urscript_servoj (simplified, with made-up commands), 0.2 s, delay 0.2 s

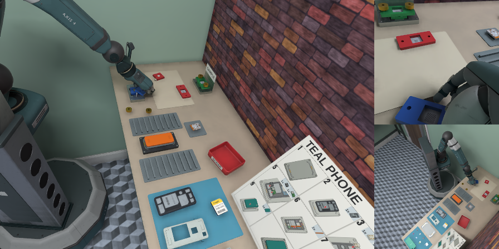R joints 70 14 125 9 55, 268 -454 25, 50 6 -86, -36 -89 -27, 31, tips 15 15 124, 15 79 125, 6 44 74. Torso joints 470. Base. Camera -521 -572 665, 68 -9 -72, 3 -99 15
servoj([1.2143, 0.2491, 2.1752, 0.1642, 0.9564])
rq_move(172)
set_thumb([0.015, 0.015, 0.124])
set_index([0.015, 0.079, 0.125])
set_middle([0.006, 0.044, 0.074])
set_torso([0.470])
set_base([0.000, 0.000, 0.0000])

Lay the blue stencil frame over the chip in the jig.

servoj([1.2144, 0.2479, 2.1759, 0.1644, 0.9534])
rq_move(203)
set_thumb([0.015, 0.021, 0.124])
set_index([0.015, 0.071, 0.125])
set_base([0.000, 0.000, -0.0001])
